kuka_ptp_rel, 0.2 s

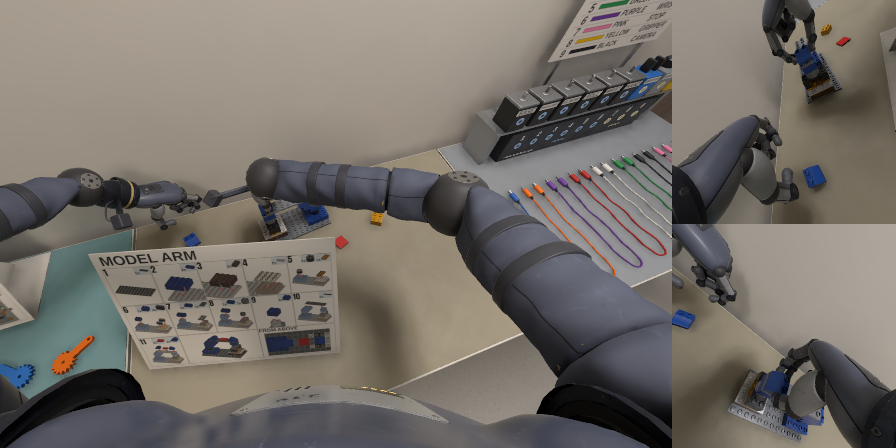R joints 67 -7 -91 71 35 -64 63, 535 191 129, 0 0 -100, 90 43 0, 26, tips 14 25 124, 23 65 125, 6 66 125, -10 42 56, -22 41 51. L joints 65 72 -95 84 119 -33 -55, 508 404 94, 0 0 -100, -71 70 0, 22, tips 16 -21 106, 17 -73 108, 6 -44 74, -10 -40 66, -21 -39 60. Torso joints 834. Base. Head 2 57. Camera 120 3 691, 54 2 -84, 3 -100 0

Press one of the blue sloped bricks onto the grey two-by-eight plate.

R: PTP_REL {A1 -0.14, A2 -0.11, A3 0.00, A4 -0.48, A5 -0.02, A6 0.31, A7 -0.23}
R: GRIP(11.4)
L: PTP_REL {A1 -0.05, A2 -0.06, A3 0.03, A4 -0.13, A5 0.11, A6 -0.04, A7 -0.12}
L: GRIP(22.1)
